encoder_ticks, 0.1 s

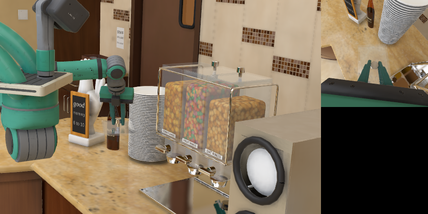R joints -130 100 81 108 -76 -88 -75, 138 654 262, -6 46 -89, 99 13 0, 27. Camera 646 -1270 825, -17 96 -24, 98 18 4
564,3187,2974,3272,1188,1045,1193,27

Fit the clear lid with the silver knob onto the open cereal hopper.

561,3215,2925,3234,1137,1056,1317,0
